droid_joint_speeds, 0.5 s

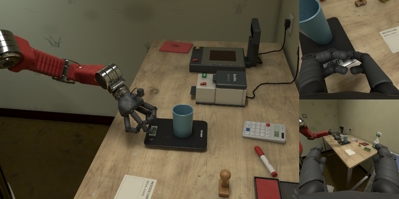R joints 57 25 -22 77 121 -86 28, 562 -91 326, -15 99 -8, 98 15 9, 126, tips 18 -74 147, 18 74 147, -18 74 147, -18 -74 147. L joints -38 39 49 128 -135 65 -73, 346 591 59, 66 25 -71, 35 -94 0, 0, tips 0 0 146, 18 -12 109, -18 -11 108, -18 11 109. Torso joints 466. Camera 1135 98 743, -73 46 -51, 56 83 -4

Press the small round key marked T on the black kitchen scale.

[0.00, 0.00, 0.00, 0.00, 0.00, 0.00, 0.00, 0.00, 0.000, 0.000, 0.000, 0.000, 0.000, 0.000, 0.000, 0.000, 0.000, 0.000, 0.000, 0.000, 0.00, -0.03, -0.05, -0.03, -0.04, -0.06, -0.02, 1.00, 0.000, -0.001, 0.001, 0.000, 0.000, 0.000, 0.000, 0.000, 0.000, 0.000, 0.000, 0.000, 0.000]
